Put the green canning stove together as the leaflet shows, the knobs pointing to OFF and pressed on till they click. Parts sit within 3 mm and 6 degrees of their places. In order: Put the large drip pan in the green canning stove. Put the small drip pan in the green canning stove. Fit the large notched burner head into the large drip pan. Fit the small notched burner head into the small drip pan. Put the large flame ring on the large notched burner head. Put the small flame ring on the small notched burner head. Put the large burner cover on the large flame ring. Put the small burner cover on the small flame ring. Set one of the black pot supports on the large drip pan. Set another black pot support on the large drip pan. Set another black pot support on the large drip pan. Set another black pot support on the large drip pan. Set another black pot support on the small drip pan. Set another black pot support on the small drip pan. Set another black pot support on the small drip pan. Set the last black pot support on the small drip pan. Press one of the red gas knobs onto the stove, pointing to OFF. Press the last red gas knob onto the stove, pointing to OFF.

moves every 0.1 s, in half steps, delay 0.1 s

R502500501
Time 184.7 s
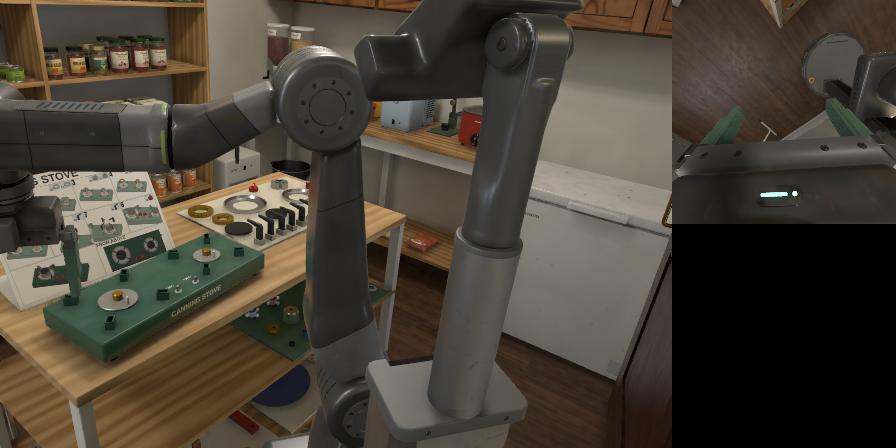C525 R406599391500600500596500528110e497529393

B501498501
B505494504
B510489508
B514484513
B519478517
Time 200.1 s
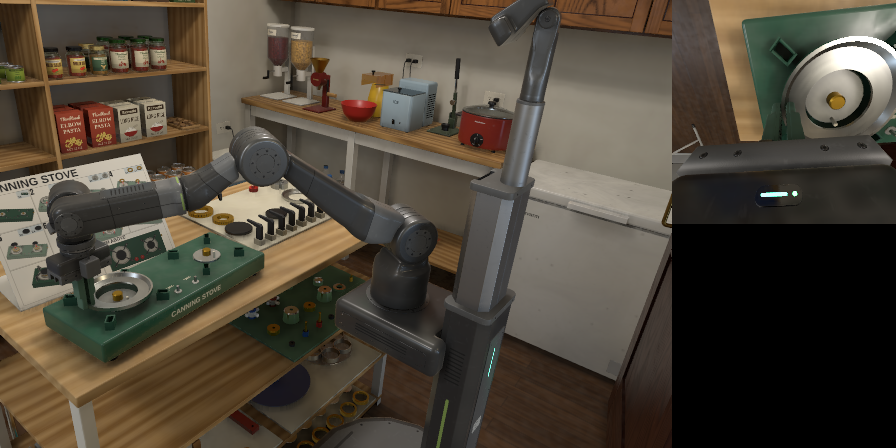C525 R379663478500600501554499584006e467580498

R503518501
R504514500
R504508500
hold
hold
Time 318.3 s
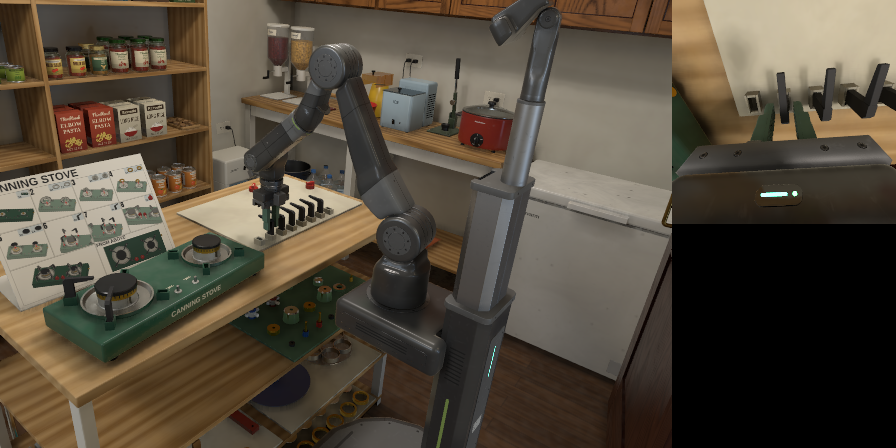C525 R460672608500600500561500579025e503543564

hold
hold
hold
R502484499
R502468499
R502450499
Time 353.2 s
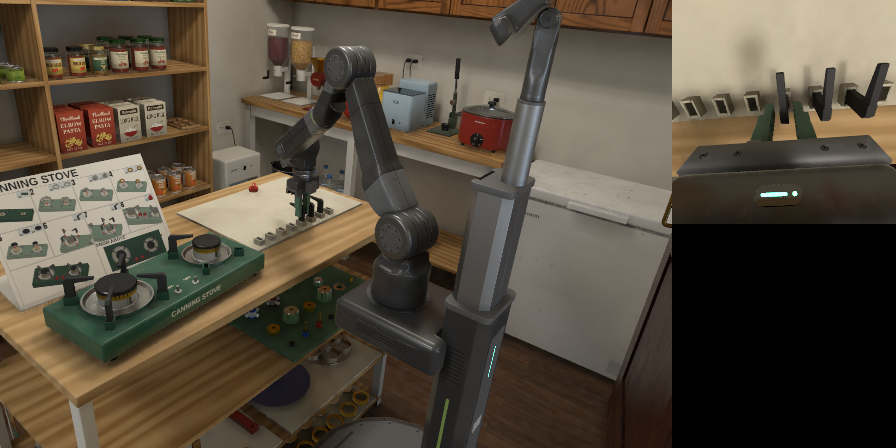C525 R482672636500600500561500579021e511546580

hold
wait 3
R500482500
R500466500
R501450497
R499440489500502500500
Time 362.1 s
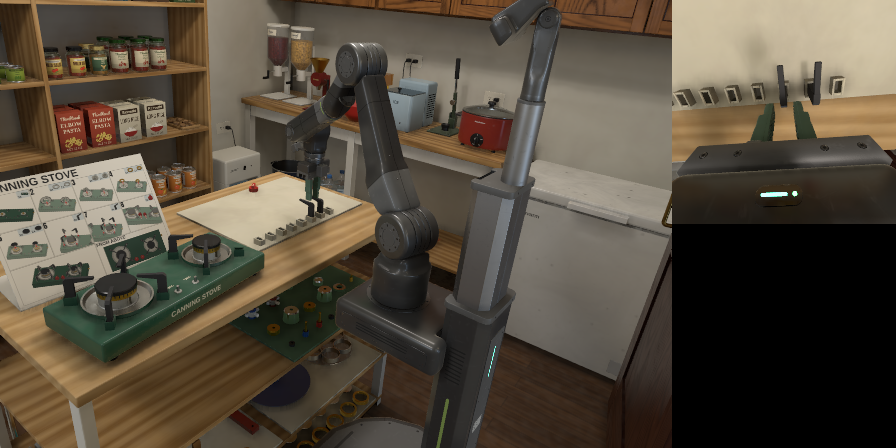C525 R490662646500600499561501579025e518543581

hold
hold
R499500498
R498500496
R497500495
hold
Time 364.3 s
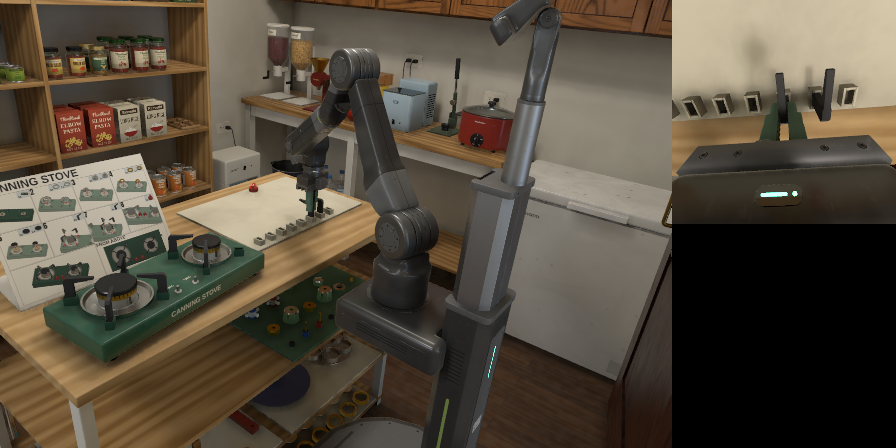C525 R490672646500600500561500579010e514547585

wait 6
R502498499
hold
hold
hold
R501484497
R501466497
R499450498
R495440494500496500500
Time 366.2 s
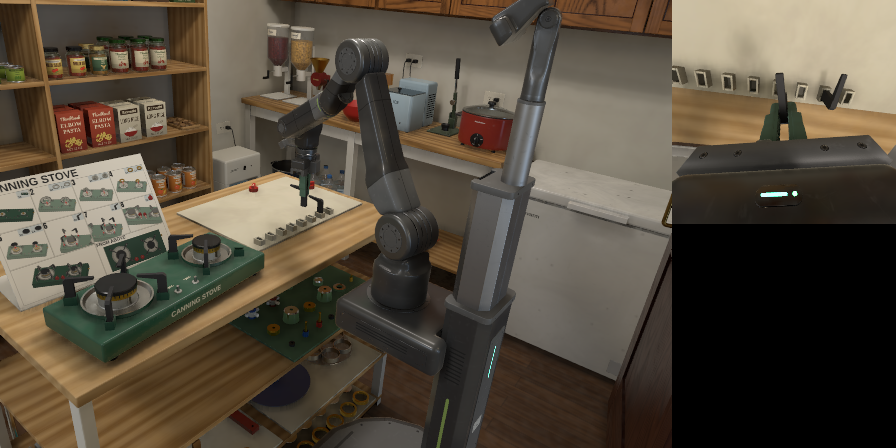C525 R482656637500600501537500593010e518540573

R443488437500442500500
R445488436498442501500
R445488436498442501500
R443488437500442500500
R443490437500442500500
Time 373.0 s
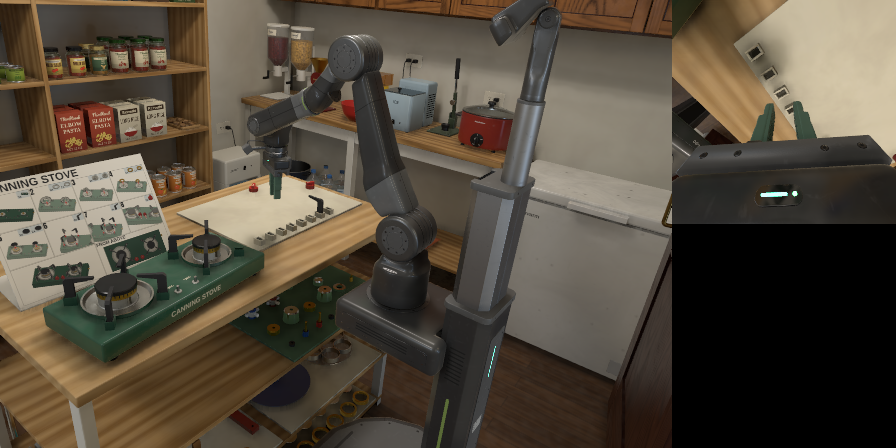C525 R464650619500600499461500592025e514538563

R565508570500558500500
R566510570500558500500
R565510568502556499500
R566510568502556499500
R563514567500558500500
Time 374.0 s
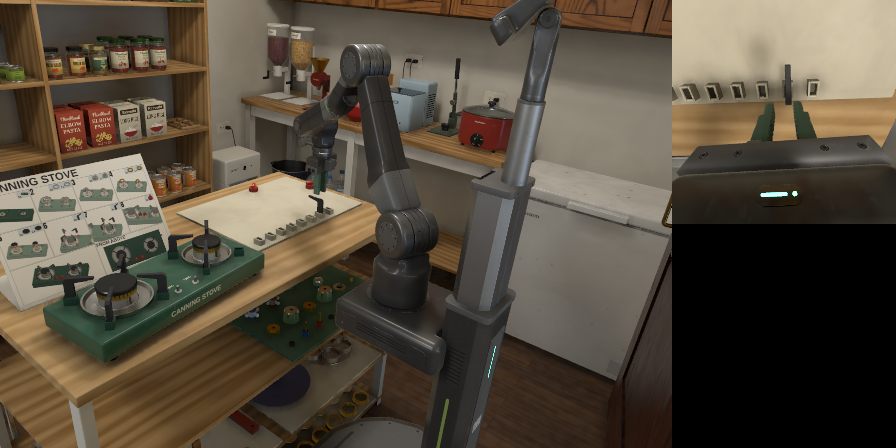C525 R497660655500600500559501581025e521545585

hold
R500498496500500500500
R499498498
hold
R501502497
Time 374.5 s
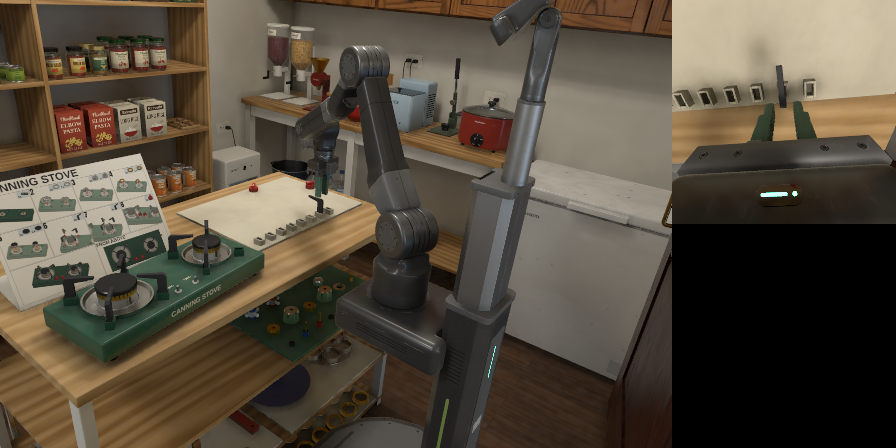C525 R497662656500600500561500579025e521546587

R501510497
R501520497
R501530497
R501536497
R501534497
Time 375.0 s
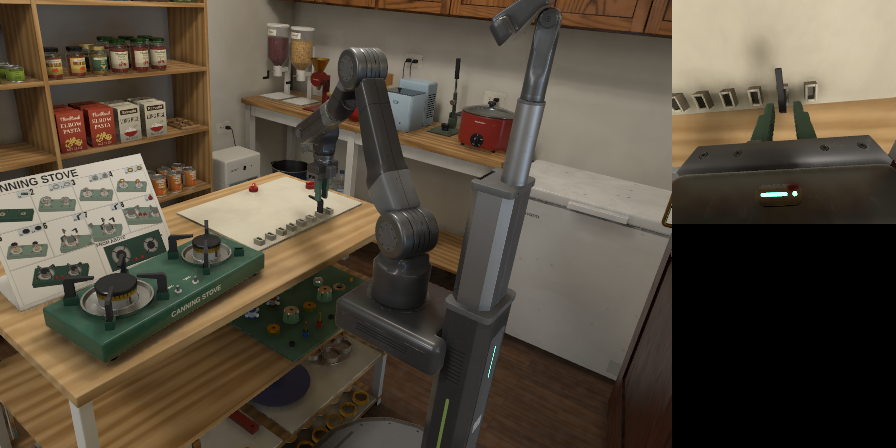C525 R497666656500600500561500579025e519547589

R501526497
R501512497
hold
hold
R501498497500500500476
hold
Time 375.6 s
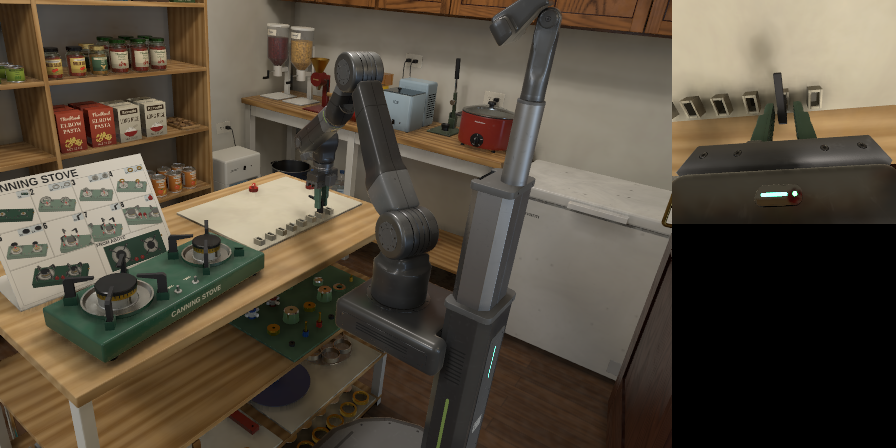C525 R498672656500600500561500579025e518550592

hold
hold
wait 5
R499498498
R498498496
hold
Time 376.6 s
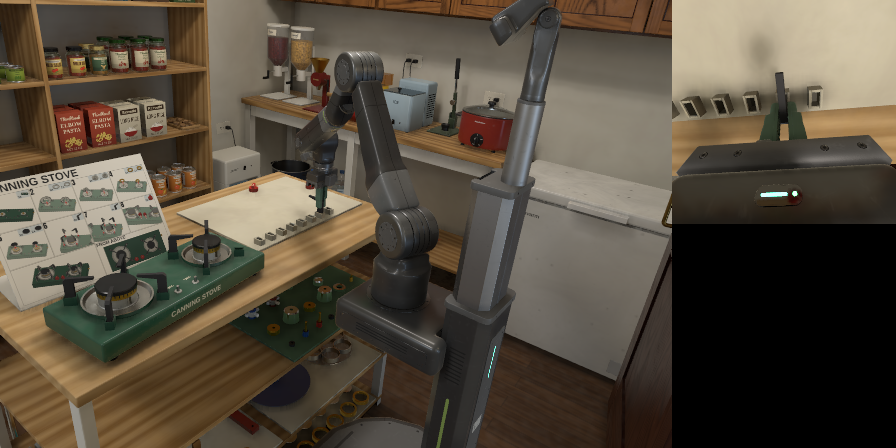C525 R497672655500600500561500579010e517550591

hold
hold
R501484497
R501470497
R501454497
R496442493500498500500
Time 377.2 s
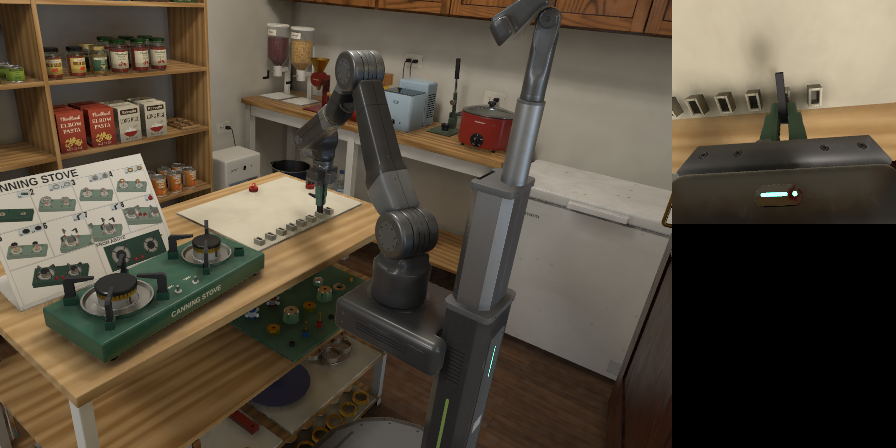C525 R497669655500600500561500579010e518548590

R484442468500492500500
R470450441500486500500
R461462419500482500500
R456472408500478500500
R452480405500476500500
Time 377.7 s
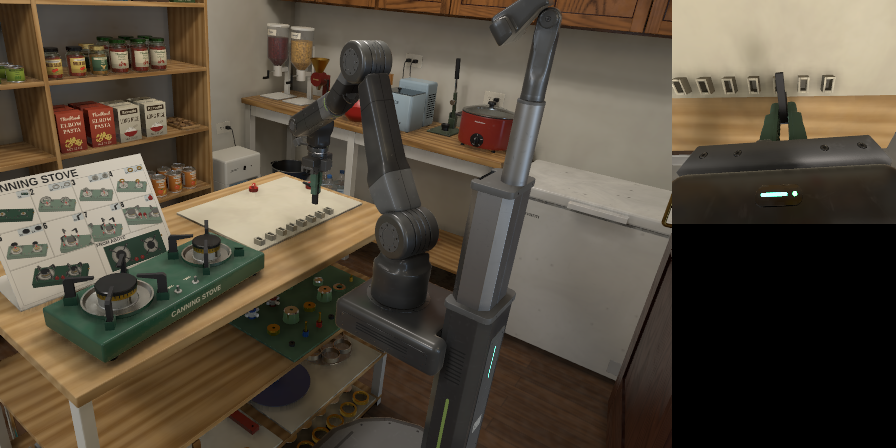C525 R491656644500600500554500584010e521541577

R452486405500476500500
R454488404498476501500
R454488404498476501500
R452486405500476500500
R451488404500478500500
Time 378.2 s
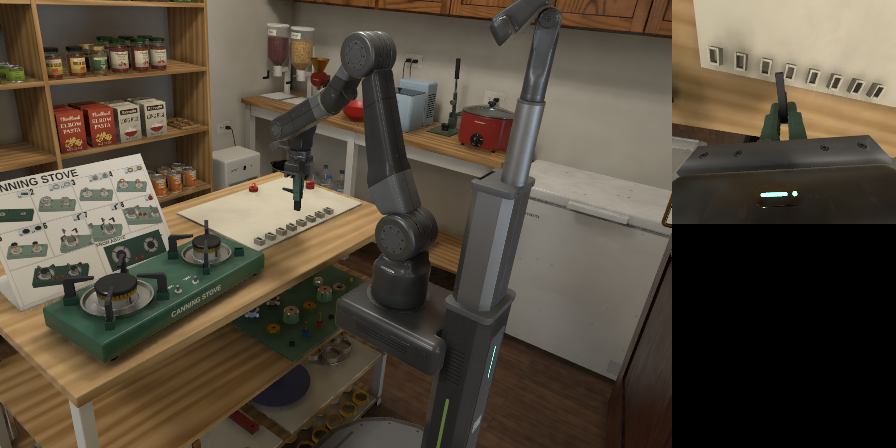C525 R478653619500600500533500594010e521535561

R454488404498478501500
R454488404498476501500
R452488405498476501500
R452488405498476501500
R452488405498476501500
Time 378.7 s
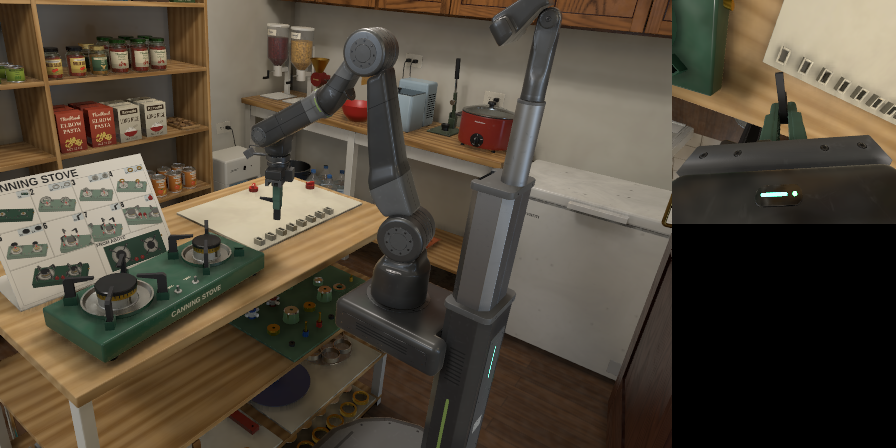C525 R465650593500600500512500599010e522532549

R452488405498476501500
R452492405498478501500
R453496407500478500500
R455502411500478500500
R458510421498480501500
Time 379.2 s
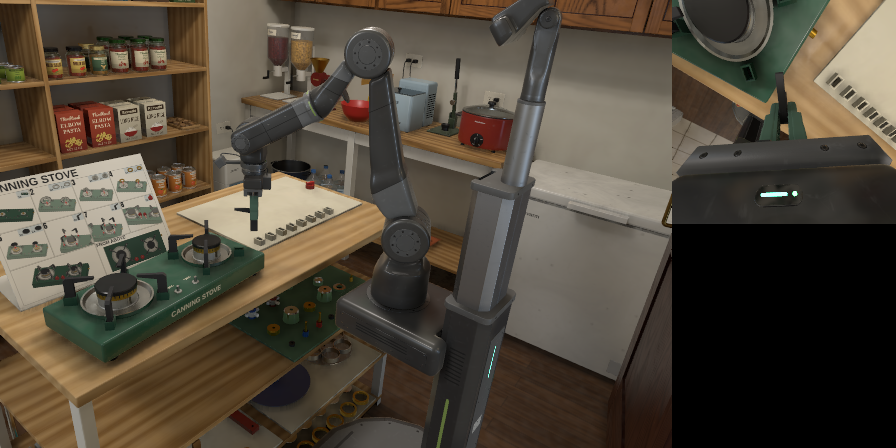C525 R452647567501600501489499599010e520532540

R471518447498486501500
R487520473498492501500
R496512491
hold
hold
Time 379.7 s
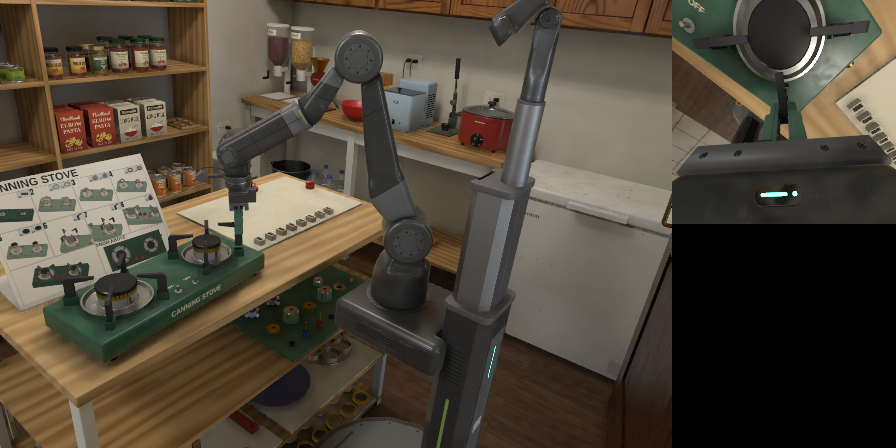C525 R445652554501600500478500598010e514534536

R503498501
hold
hold
R504498503
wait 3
R503504501501500502500
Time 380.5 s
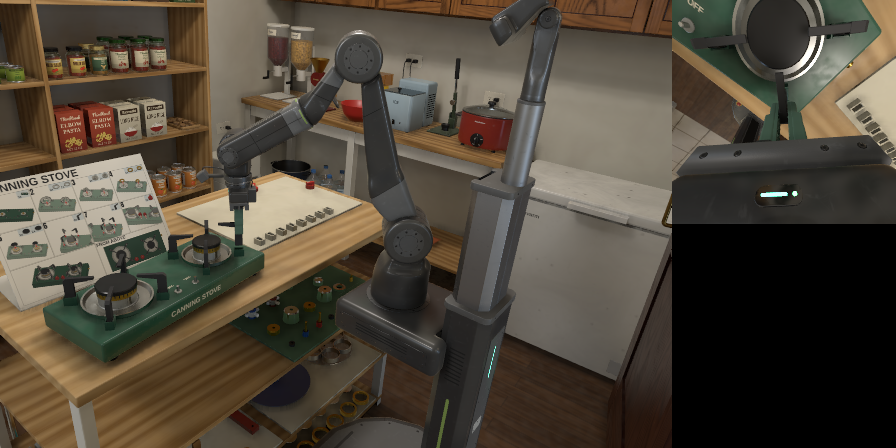C525 R445651555500600500478500598010e514534536

R504512500
R504516500
R502516499
R502516499
R503518501
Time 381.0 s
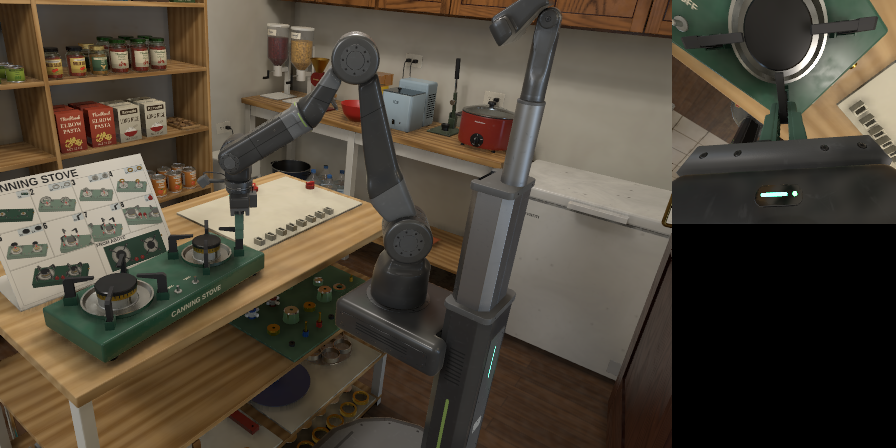C525 R446655555500600500478500598010e513534536

R503518501
R503516501
R503508501
R503502501
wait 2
R503500501500500500510
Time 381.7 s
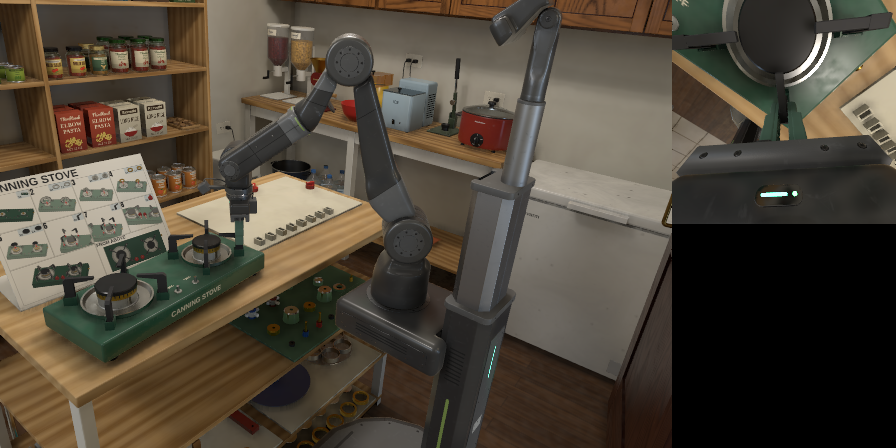C525 R446659555500600500478500598010e509536536

hold
hold
hold
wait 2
R502484499
R502468499
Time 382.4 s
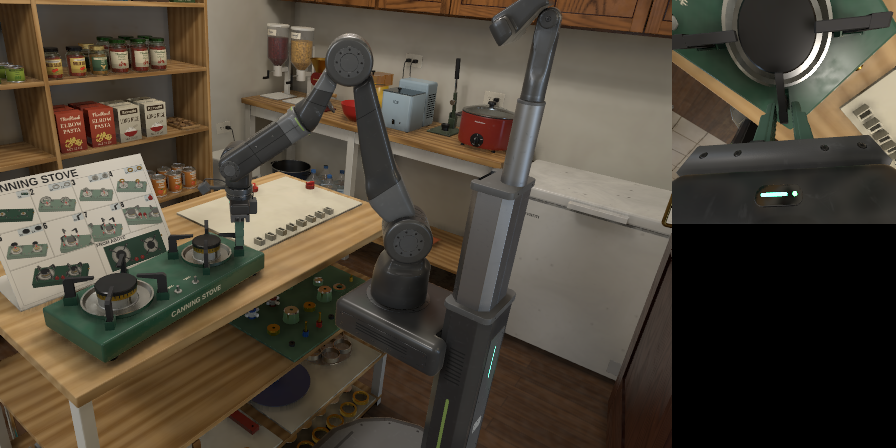C525 R446658555500600500478500598020e510535536

R503452501
R503444501
R501448502
R502460499
R502478499
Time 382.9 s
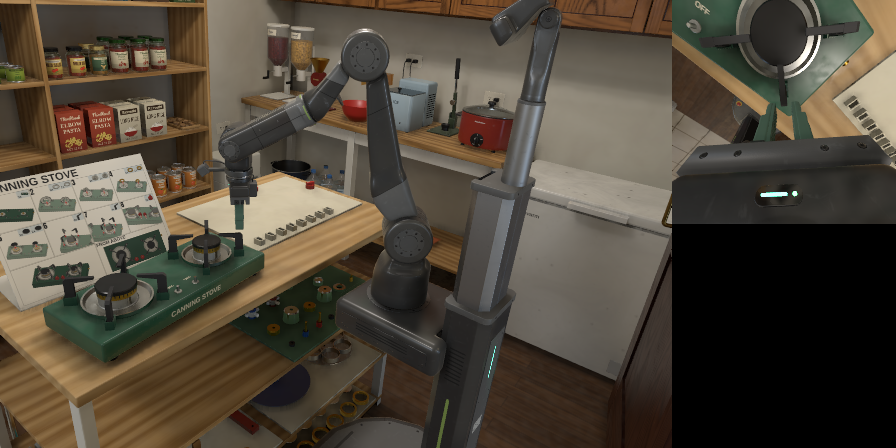C525 R446646555500600500478500598020e517533536

hold
R501500502
hold
hold
hold
B501496500
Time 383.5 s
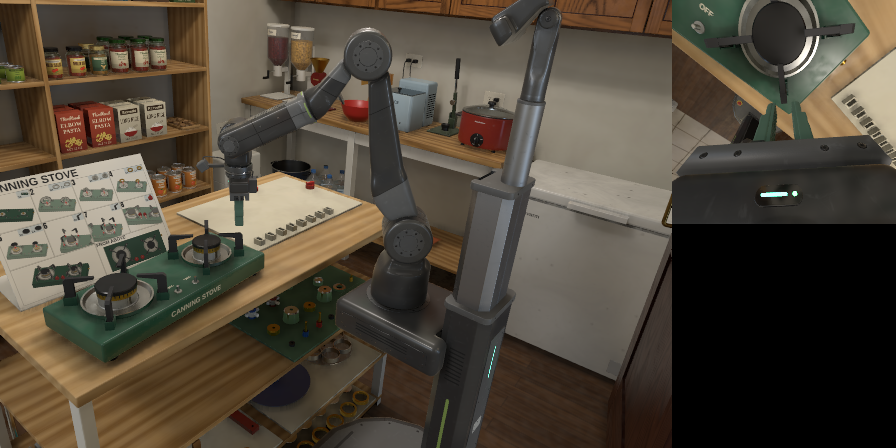C525 R446645555500600500478500598020e519532536

B503485500
B506470500
B508457500
B510449500
B511446500
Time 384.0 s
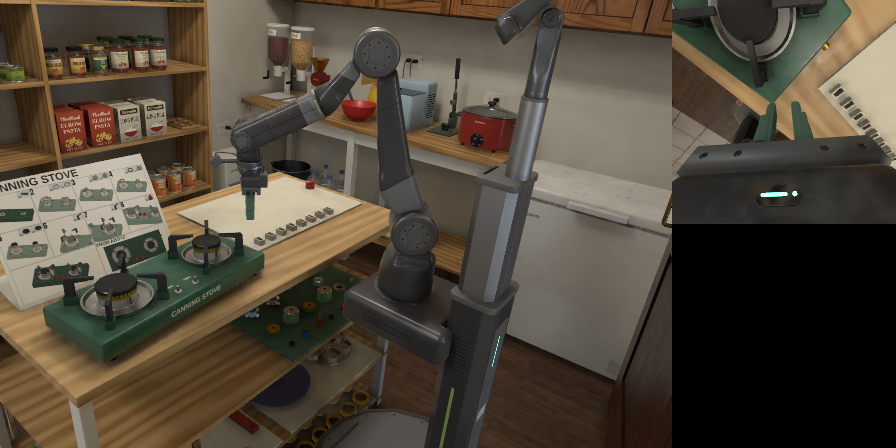C525 R453645568500600500478500598020e525532547

B510449500
B508458500
B506470500
B503485500
hold
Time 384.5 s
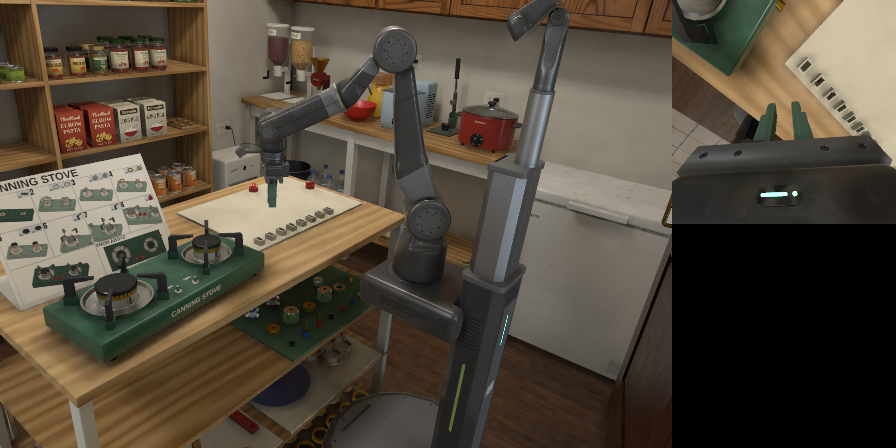C525 R463645589500600500478500598020e536532569

hold
hold
hold
R499502516500496500507
R494504532500490500500
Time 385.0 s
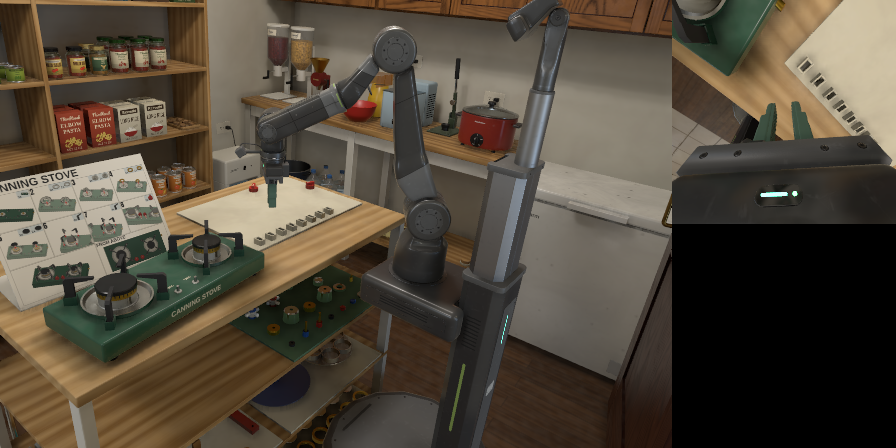C525 R463645588500600500478500597020e536532569

R486510561501480497500
R480514584501472497500
R476518599501468497500
R476516604503468496500
R477516606503466496500
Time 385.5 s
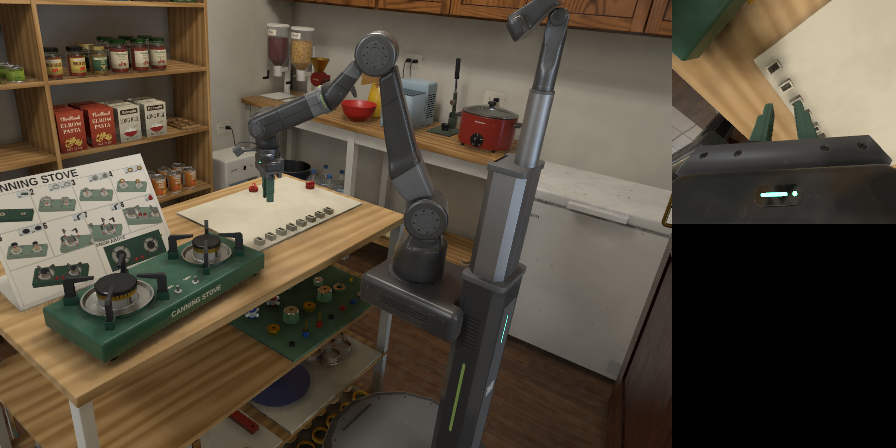C525 R458649609502600501456500590027e527536576

R475518607504466498500
R475518607504466498500
R477518606504466498500
R477518606504466498500
R475516607504466498500
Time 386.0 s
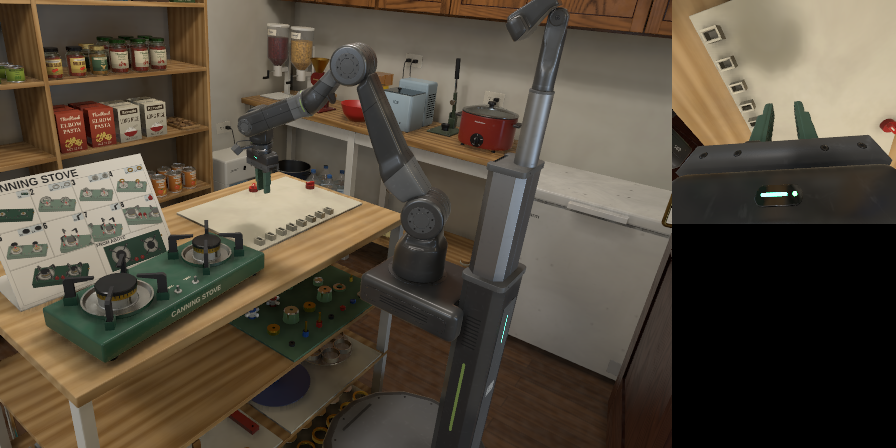C525 R451654638504600503430500571027e514545590

R474516605504466498500
R474518605504466498500
R474518605504466500500
R475516607504466500500
R475516607506466499500
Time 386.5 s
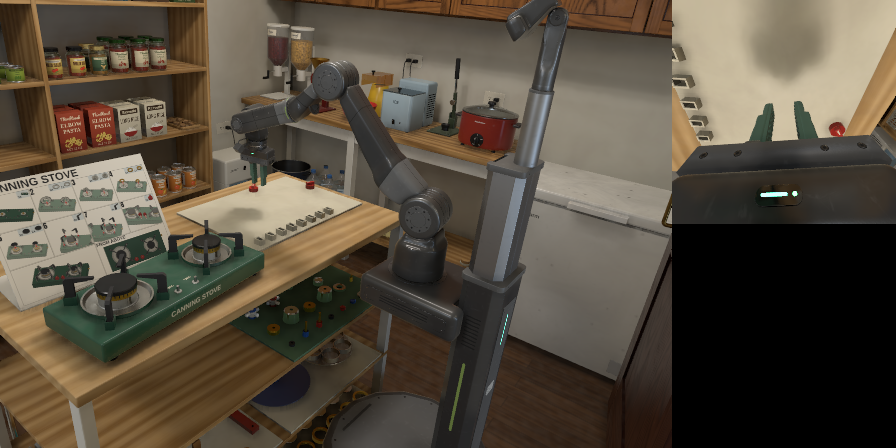C525 R443659667504600507411500545027e504558606

R474518605504466500500
R473520603504466500500
R473524603504468500500
R475530598504470500500
R478534585504472500500
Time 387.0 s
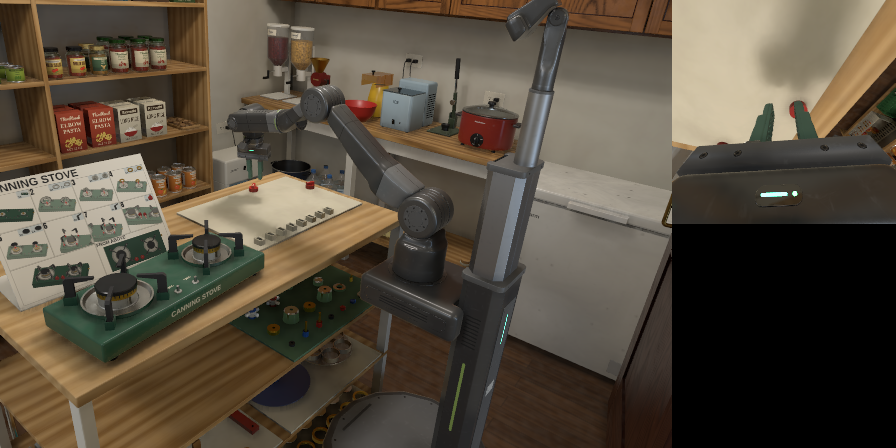C525 R436665696502599511401501515027e496578622

R486532556503480501500
R493526526503490501500
R499514507
R500504500
hold
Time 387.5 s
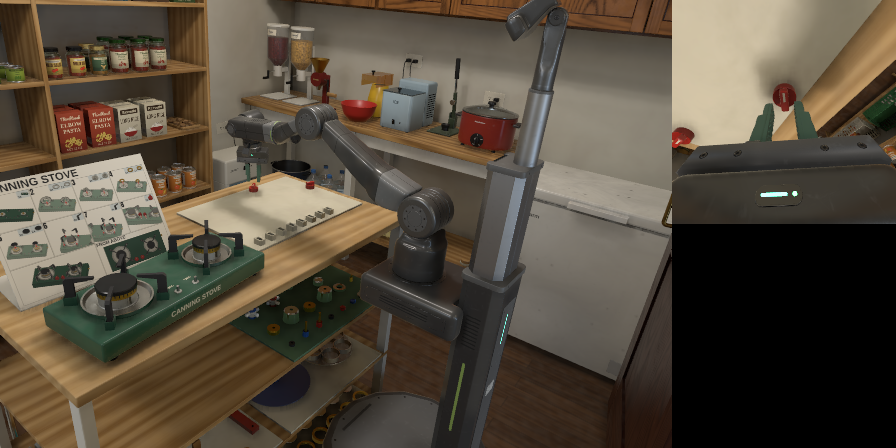C525 R433672707501599513400501502027e492593631

hold
hold
hold
R501496497
R500496496
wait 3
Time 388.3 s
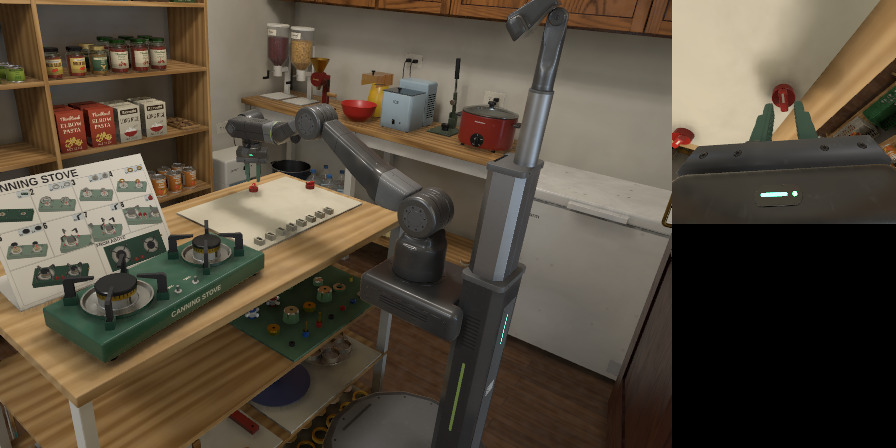C525 R432672707501599514400501503027e492593630

R504510498501500502500
R504520498
R503524496
R501524497
R501514497
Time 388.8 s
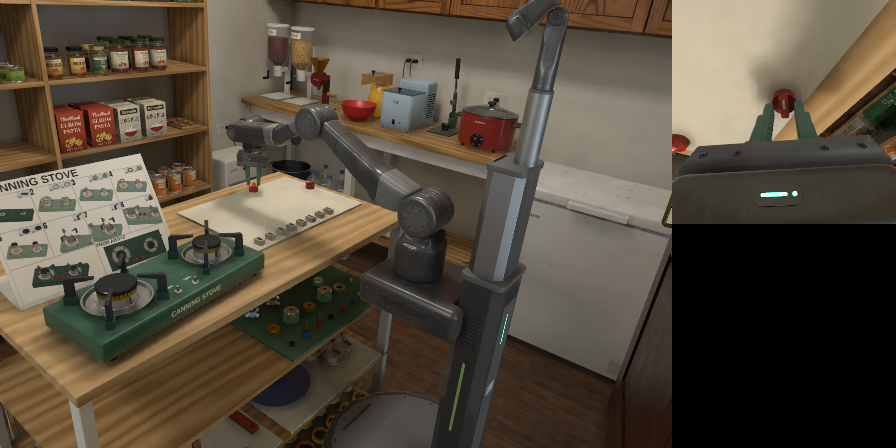C525 R433676706500599514400500503027e492594631

hold
hold
R502498499500500500474
hold
hold
hold
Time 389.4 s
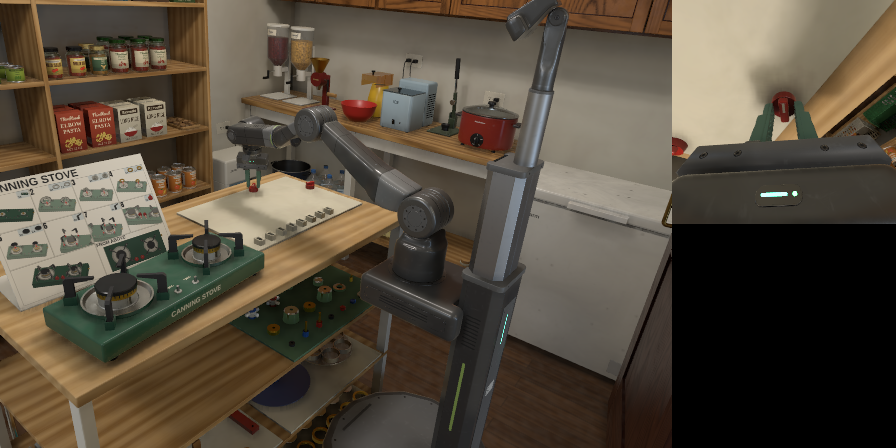C525 R433678706500599514400500503027e491595631

hold
hold
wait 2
R501484497
R501466493
R502444472501508502500
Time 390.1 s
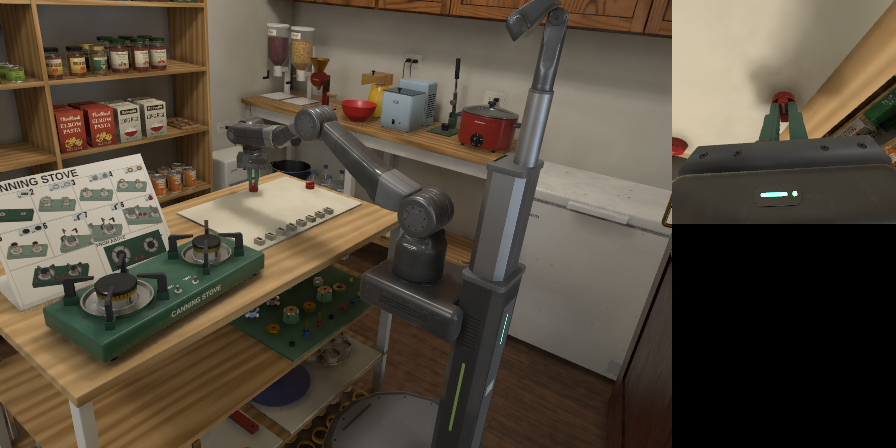C525 R433677706500599514400500503011e491594631

R500432446500516500500
R496436421500522500500
R494452404500528500500
R494464395499532498500
R494472391499534498500
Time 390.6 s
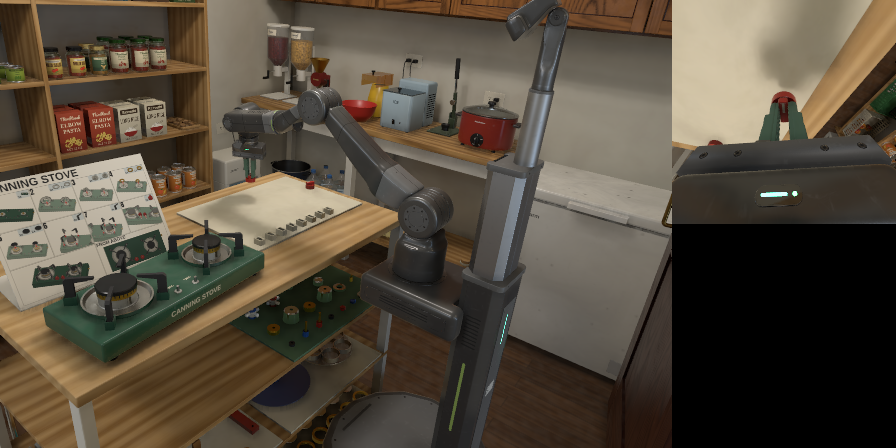C525 R432662690502599514402499519011e494577620

R494478391500534500500
R496480390498532501500
R495482388498532501500
R493482389499534498500
R494480391499534498500
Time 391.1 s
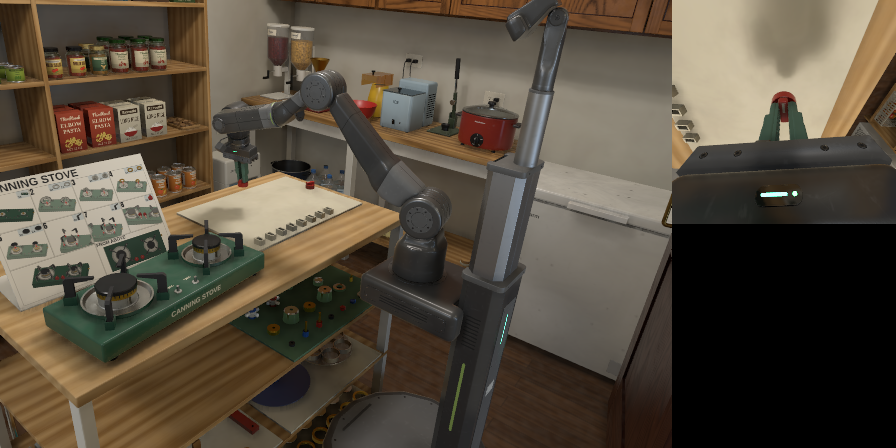C525 R430656661506599513412499548011e496564603

R494482391498534501500
R496482390498534501500
R496482390500532500500
R494482391500532500500
R494480391498534501500
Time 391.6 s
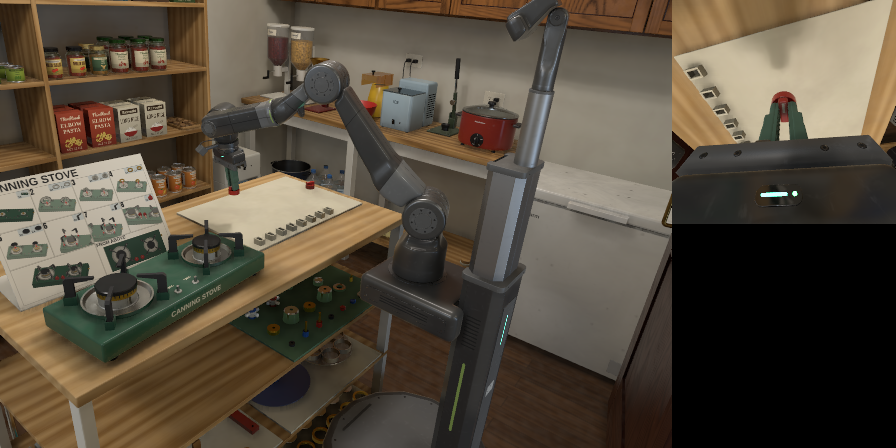C525 R428652630510599510432499573011e498556587

R496482390497534499500
R494480391497532499500
R494482391498532501500
R494482391500534500500
R496480390500534500500
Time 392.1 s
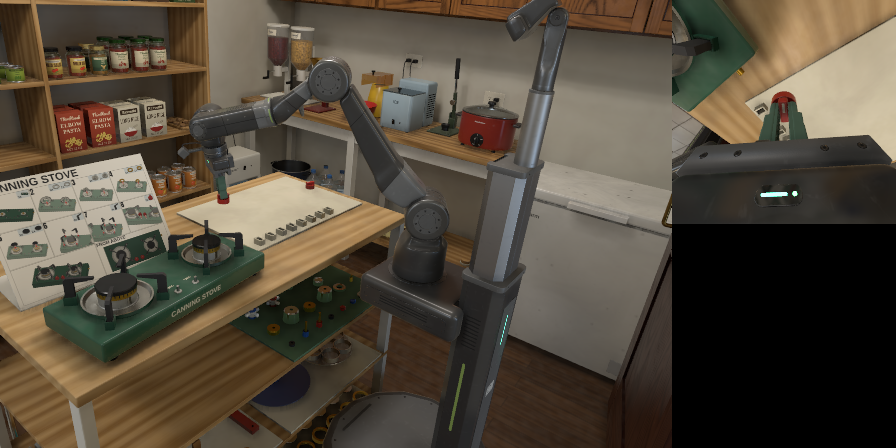C525 R425647600512599506458500591011e500552574

R494480391498534501500
R495482393498534501500
R494482391498532501500
R494482391498532501500
R496482390500534500500
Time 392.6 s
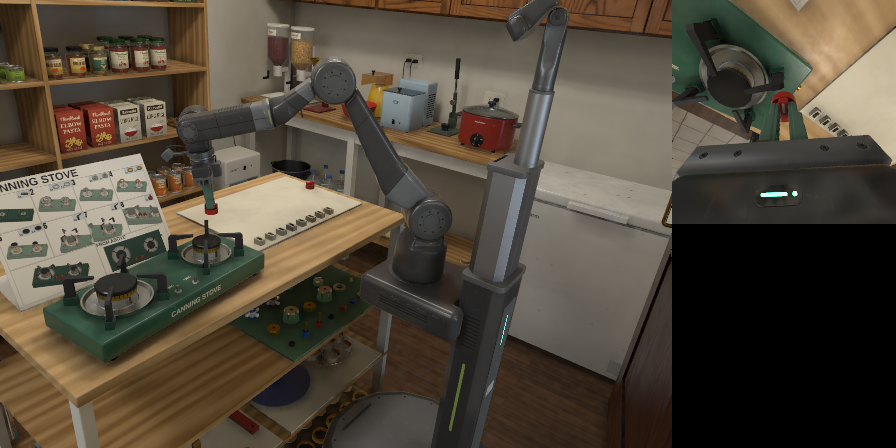C525 R423642570513599502489499599011e502551561

R494482391500534500500
R494482391498534501500
R494482391498534501500
R494482391498532501500
R494490391498532501500
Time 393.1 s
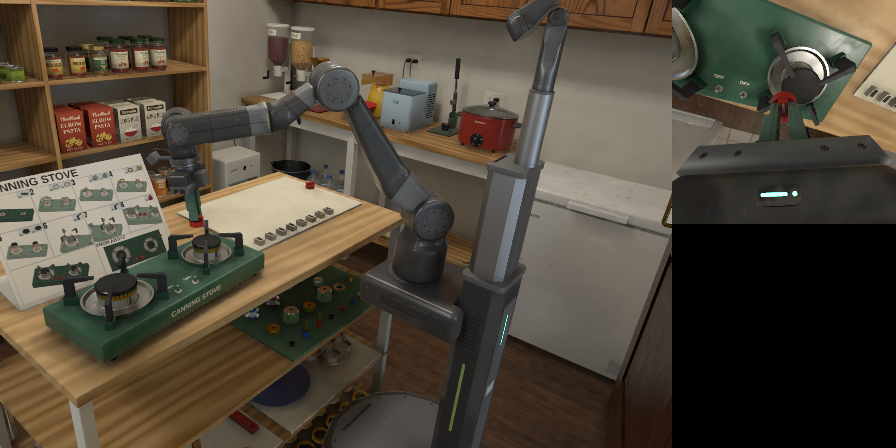C525 R421638540513599498521499598011e502553549

R494504391498534501500
R493526398498532501500
R495548411498528501500
R499570436498520501500
R500580460500512500500
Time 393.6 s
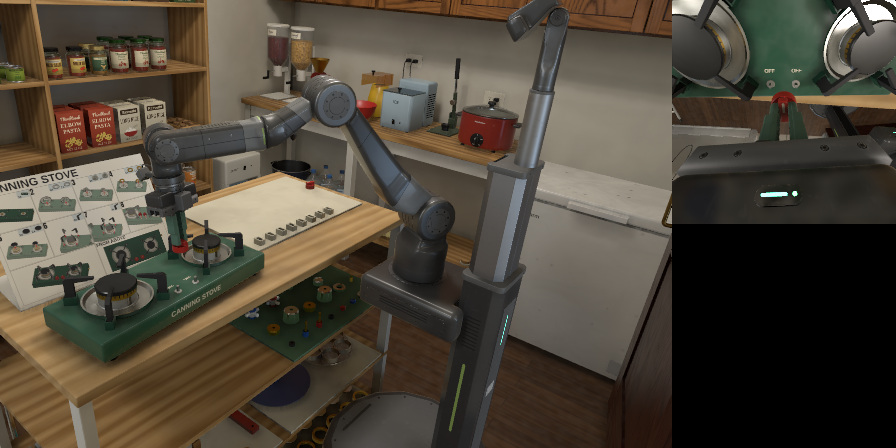C525 R419642512512599494549500587011e499559537

R500566482
R502542495
R503518501498500501500
hold
hold
